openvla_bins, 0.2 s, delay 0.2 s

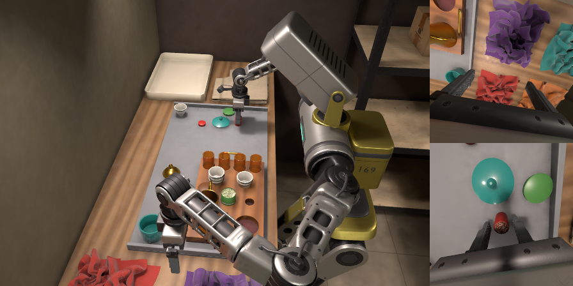R 105 -113 1701, 0 76 65, 10 -64 76, 46. L -88 261 947, 0 76 65, -10 64 -76, 110. Base. Camera 1063, 0 -76 -65

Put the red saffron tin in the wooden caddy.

128 128 128 128 129 129 47 128 128 128 128 128 128 255 128 128 128
